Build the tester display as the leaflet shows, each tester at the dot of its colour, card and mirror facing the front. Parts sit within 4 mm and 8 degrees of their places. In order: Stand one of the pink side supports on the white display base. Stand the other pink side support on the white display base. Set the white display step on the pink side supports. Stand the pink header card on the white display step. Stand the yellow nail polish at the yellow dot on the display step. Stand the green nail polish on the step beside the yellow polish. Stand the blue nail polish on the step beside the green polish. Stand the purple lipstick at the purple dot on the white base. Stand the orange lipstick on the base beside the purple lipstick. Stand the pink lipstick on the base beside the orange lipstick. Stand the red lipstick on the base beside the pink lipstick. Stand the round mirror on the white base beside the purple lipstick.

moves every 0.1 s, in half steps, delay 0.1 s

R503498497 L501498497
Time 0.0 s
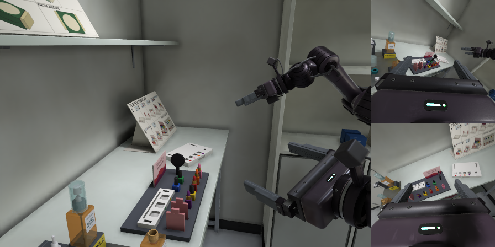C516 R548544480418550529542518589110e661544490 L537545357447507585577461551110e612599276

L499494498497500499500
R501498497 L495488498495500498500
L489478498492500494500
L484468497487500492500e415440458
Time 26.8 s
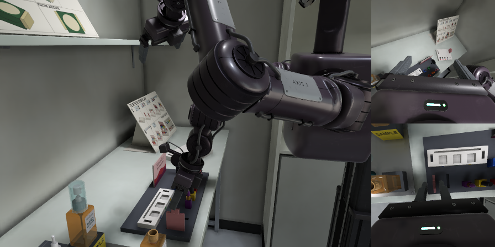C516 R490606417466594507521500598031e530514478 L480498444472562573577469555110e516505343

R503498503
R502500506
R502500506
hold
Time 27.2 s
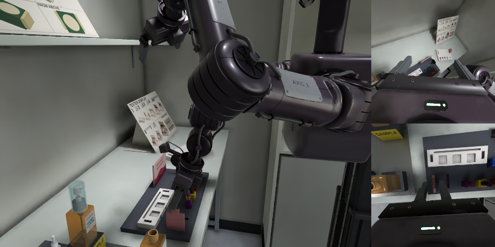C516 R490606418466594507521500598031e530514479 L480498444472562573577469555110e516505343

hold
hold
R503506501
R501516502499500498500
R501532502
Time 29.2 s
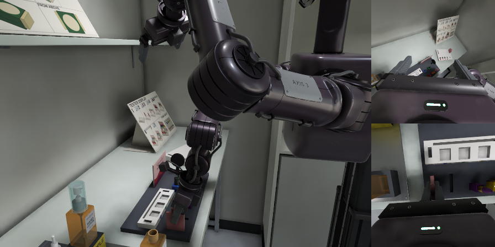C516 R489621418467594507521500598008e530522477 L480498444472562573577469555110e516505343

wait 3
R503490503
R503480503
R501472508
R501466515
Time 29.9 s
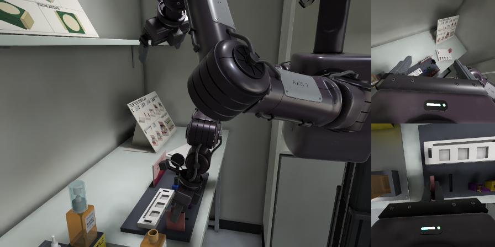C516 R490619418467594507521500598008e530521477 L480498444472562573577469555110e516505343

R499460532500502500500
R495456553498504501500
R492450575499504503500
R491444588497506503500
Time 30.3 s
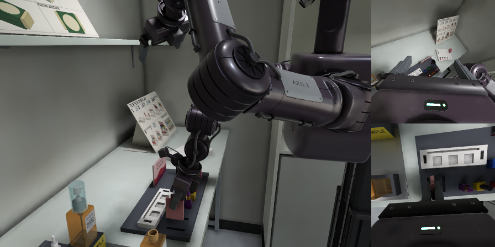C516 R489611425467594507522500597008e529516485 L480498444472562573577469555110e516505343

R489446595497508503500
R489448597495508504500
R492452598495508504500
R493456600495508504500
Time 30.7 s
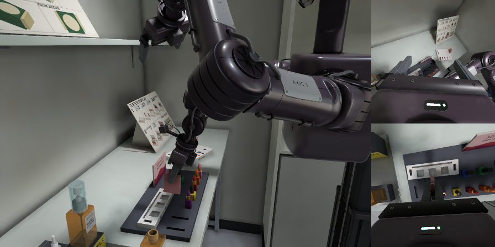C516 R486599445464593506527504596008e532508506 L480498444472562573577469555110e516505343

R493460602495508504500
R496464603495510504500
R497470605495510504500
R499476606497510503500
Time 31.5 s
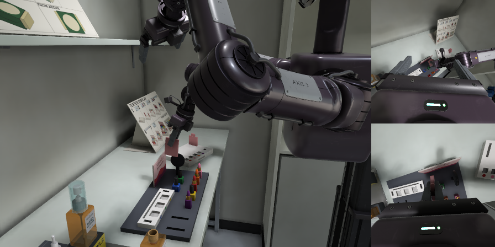C516 R483587491462592506541511591008e554503543 L480498444472562573577469555110e516505343

R500508610503510497500
R500516610504510494500e535510528
R500524608504512494500e523508517
R497530605504512494500
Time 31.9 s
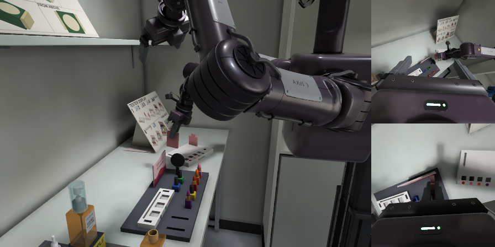C516 R483589515466593511548508587008e564506551 L480498444472562573577469555110e516505343

R495538601507512495500
R494546598505510496500
R492554592505508496500
R492558581504508499500
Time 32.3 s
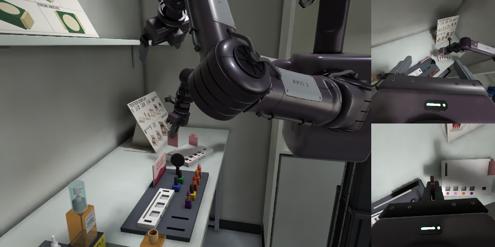C516 R481597538471594517556503583008e567509554 L480498444472562573577469555110e516505343

R494558561504506499500
R497552541502504499500
R498538520e482516491
R502524506501502502500e485508493
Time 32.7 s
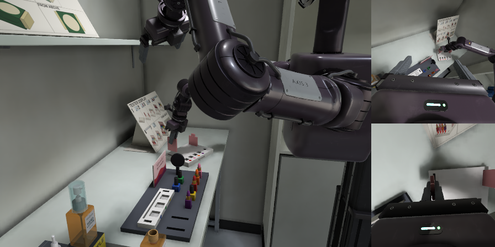C516 R480610553473594520560500580008e565515554 L480498445472562573577469556110e516505343

R502510499
hold
hold
hold
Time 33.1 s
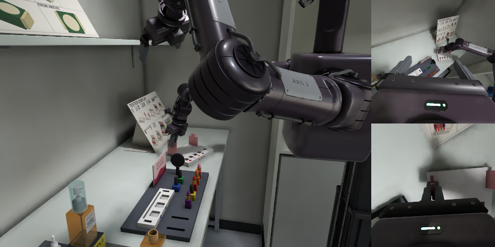C516 R480614554473594520560500580008e565516554 L480498445472562573577469555110e516505343

hold
hold
R502496495
hold
hold
R501498497
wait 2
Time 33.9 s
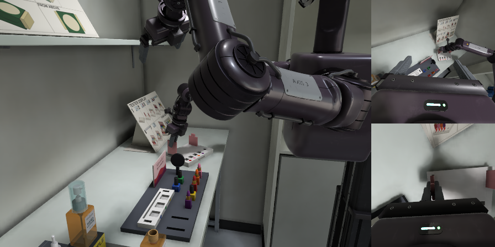C516 R479614553473594520560500580008e565516554 L480498445472562573577469555110e516505343

R500502500
R500506500499500498500
R499508498
R499508498
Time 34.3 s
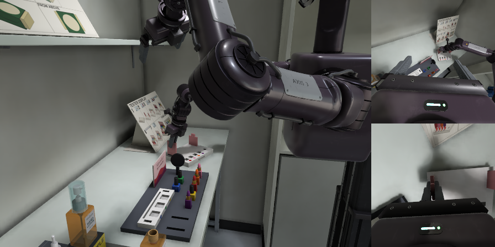C516 R479615554474594520560500580008e564516553 L480498445472562573577469555110e516505343

R502508499
R504508501
R504512501
R504516501
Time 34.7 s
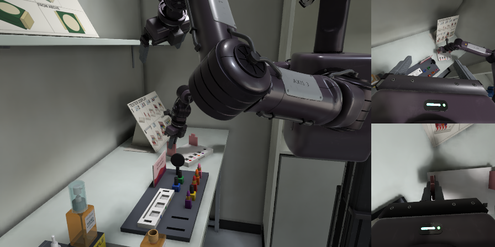C516 R479616553473594520560500580008e563517553 L480498444472562573577469555110e516505343

R502500499
hold
R503500501500500500500
hold
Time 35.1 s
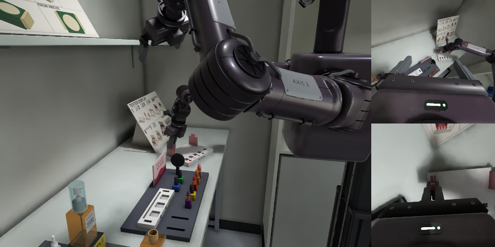C516 R478616553473594520560500580008e563517552 L480498445472562573577469555110e516505343

hold
hold
R504498499
R504494499
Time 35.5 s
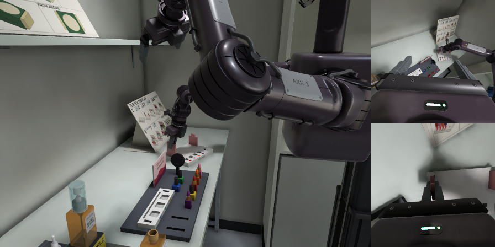C516 R479616553473594520560500580008e563517553 L480498444472562573577469555110e516505343

hold
R504494499502502499500
R506498500
R504504499500500500500
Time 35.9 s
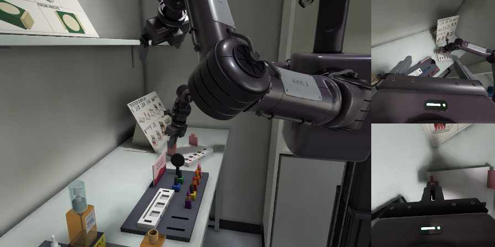C516 R479616554474594521561499579008e563517553 L480498445472562573577469555110e516505343

R502508499
R502508499
R504508499
R504508499
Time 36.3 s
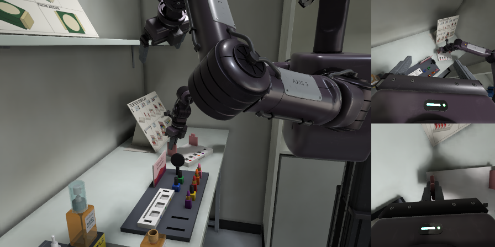C516 R479618554474594521561500579008e563518553 L480498445472562573577469555110e516505343

R504508499
R504508499
R504508499
R504508499
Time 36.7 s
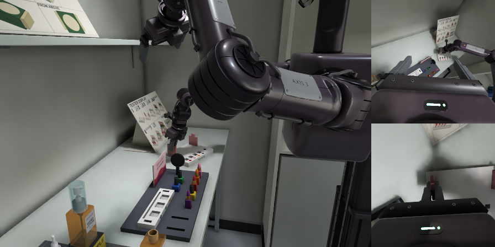C516 R479620554473594521561500579008e563519553 L480498445472562573577469555110e516505343

R504506499
hold
hold
hold
R504502499500500500517
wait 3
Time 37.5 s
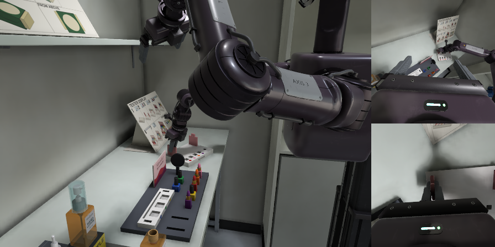C516 R479621554473594521561500579008e563519552 L480498444472562573577469555110e516505343

hold
hold
hold
hold
R502486499
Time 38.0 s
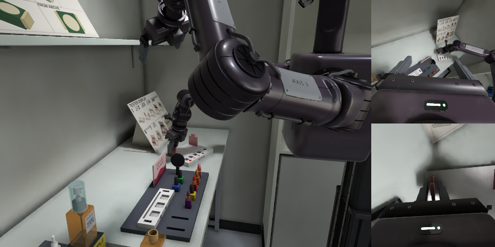C516 R479621554474594521561500579025e563520552 L480498445472562573577469555110e516505343

R502476499
R501458497
R501444497
R501444496
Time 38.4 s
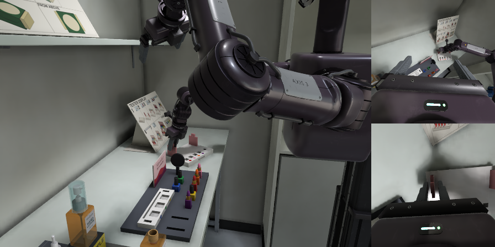C516 R479616554473594521561500579025e564518553 L480498445472562573577469555110e516505343

R500452489499502498510
R500458470496508499500
R497462448492512503520
R496462427489516504500e480484486
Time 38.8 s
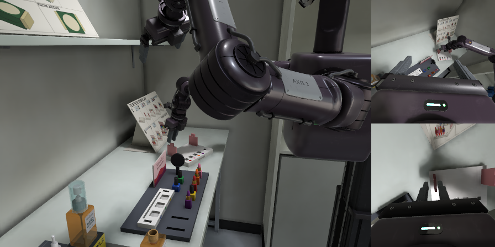C516 R479606551474595520563501578025e565514553 L480498445472562573577469555110e516505343

R495460408487520505527
R494462398485524505500
R495470394483528506510
R495478396481530507500
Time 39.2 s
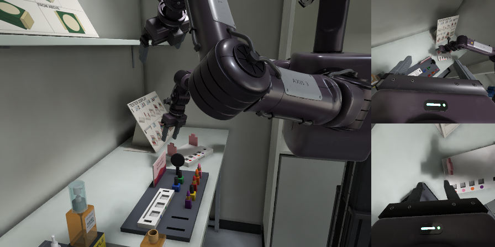C516 R477597532473595515573510567055e561511551 L480498445472562573577469555110e516505343

R495484396480530505511
R496492398480530503500e461502467
R498498397479530501500
R499504401478530499500
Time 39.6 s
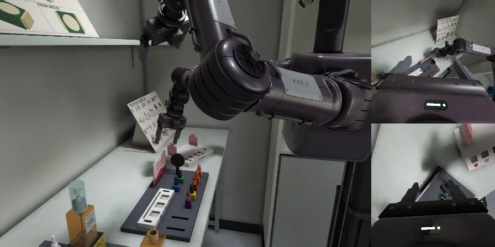C516 R476594509472596507586522546076e555511545 L480498444472562573577469555110e516505343

R500512403477530495500
R499518407478528491500
R500522409480528490500
R501524411479528488500
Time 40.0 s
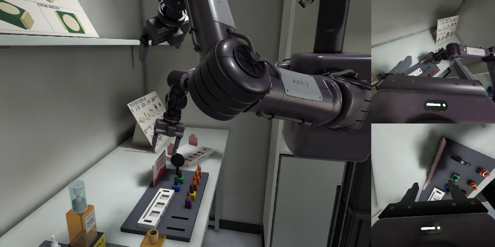C516 R475597488476597497595524522076e546515537 L480498444472562573577469555110e516505343

R500528409480526486500e461526450
R500532409480526484500e462526441
R501536406481526483500
R499540407484526484500
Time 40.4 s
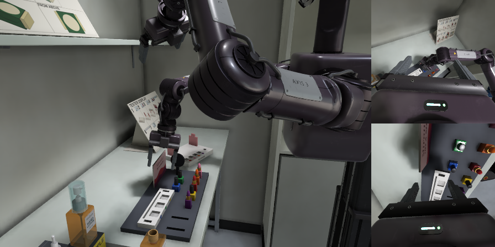C516 R475603468485598486599515498076e538521526 L480498444472562573577469555110e516505343

R500544409485522486500
R500542426488518489500
R500536445491514493500
R501528468494508496500
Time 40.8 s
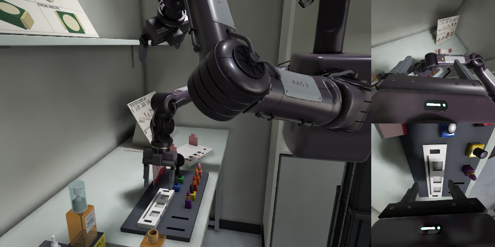C516 R474613448493597478598503480076e533529512 L480498444472562573577469555110e516505343

R503518484497504499500
R503508497
hold
hold
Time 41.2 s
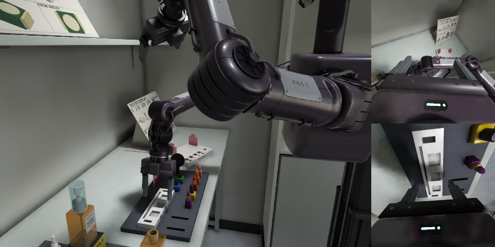C516 R474618443494597476597500476076e532533508 L480498444472562573577469555110e516505343

hold
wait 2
R503500503
R504500505
hold
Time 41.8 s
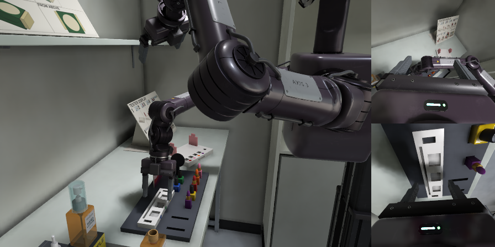C516 R474618443494597476597500476076e532533508 L480498444472562573577469555110e516505343

hold
hold
R503508501497502499500
R503518501
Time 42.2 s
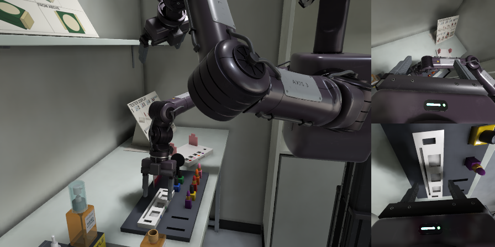C516 R474618444494597475597500476076e532533508 L480498444472562573577469555110e516505343

R504530499
R504536499
R503532501
R503522501
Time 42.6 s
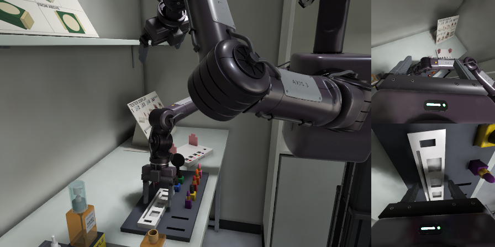C516 R474625443495597475597499476076e533536507 L480498444472562573577469555110e516505343

hold
hold
R503498503501500502475
hold
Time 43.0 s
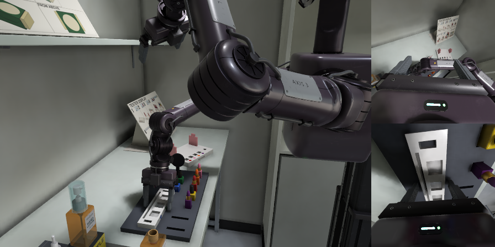C516 R474627443494597475597499476076e533538506 L480498444472562573577469555110e516505343

hold
hold
hold
hold
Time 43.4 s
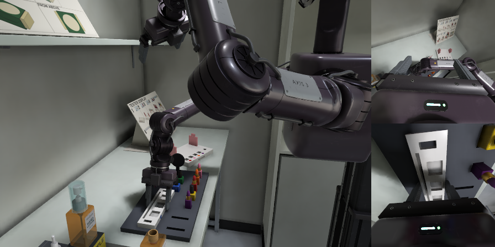C516 R474627444494597475597500476058e533538507 L480498444472562573577469555110e516505343

hold
R503498501500500500493
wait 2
R504488501
R503476501
R501456504500502500500
R502438506501504502500
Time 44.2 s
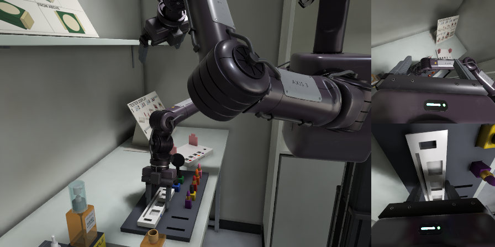C516 R474625443494597475597500476058e533537507 L480498444472562573577469555110e516505343

R502420512503506503500e497456516
R502410523506506504500
R502416537506506506500
R505432556508508506500e511448537 Le499500503
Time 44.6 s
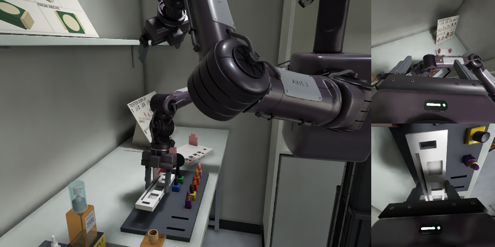C516 R474609446491597478596503472058e533528512 L480498444472562573577469555110e516505343

R506454578509508507500e518454551
R510474596510508509500e530472562
R515488605512510511500
R517490609512512511500
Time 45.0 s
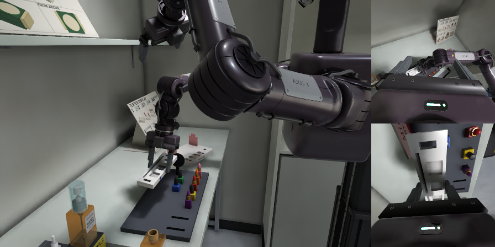C516 R475599462484598485594510466058e537519524 L480498444472562573577469555110e516505343

R519488608510512509500
R524490606507510508500
R524488604505510507500e556490563
R526488603504510505500
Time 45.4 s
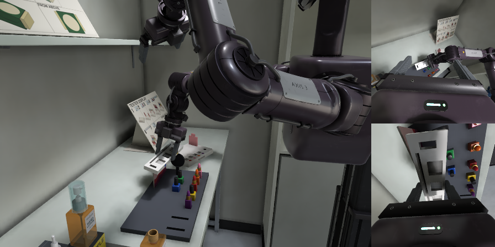C516 R478597485476597494589520460058e548518540 L480498444472562573577469555110e516505344

R526490603501510502500
R527490603496510499500
R527488601493510498500
R527490601492508494500
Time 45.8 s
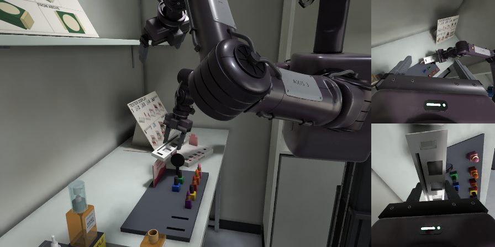C516 R484595508474596496586521453058e562517552 L480498444472562573577469555110e516505343

R527494601489508493500
R524496600487508492500e541498520
R522500598488508491500e527494512
R520502599489506493500
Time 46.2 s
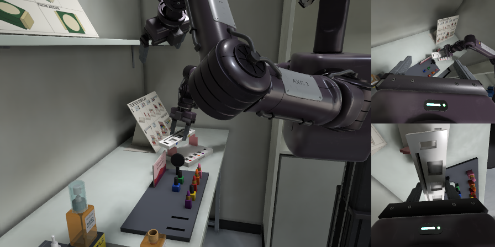C516 R489594531478597489583513446058e575518559 L480498445472562573577469555110e516504343

R518508600489506493500
R515514598491508493500
R514522595494506494500
R510526590496504495500
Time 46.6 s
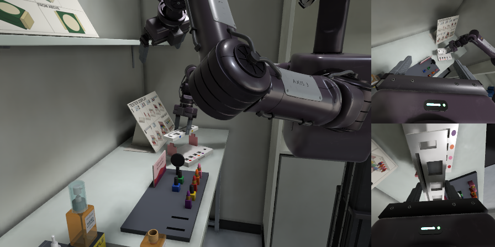C516 R493596553483597482581503441058e578518560 L480498445472562573577469555110e516505343

R509530573499504496500
R505532549500504500500
R503528527
R503520508
